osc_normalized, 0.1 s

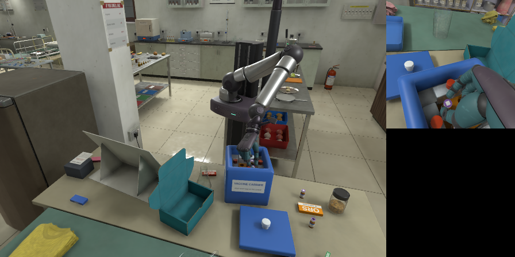R 407 368 169, 6 40 -91, 99 -15 0, 10, tips 15 30 124, 16 64 125, 7 45 63, -10 43 56, -22 42 51. Base. Camera 1186 744 793, -64 -60 -47, -68 73 -1

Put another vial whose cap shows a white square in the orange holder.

[-0.007, 0.012, 0.046, 0.000, 0.000, 0.000, 0.72, 0.000, 0.000, 0.000, 0.000, 0.000, 0.000, 0.000, 0.000, 0.000, 0.000, 0.000, 0.000, 0.000, 0.000, 0.000, 0.000, 0.000, 0.000]
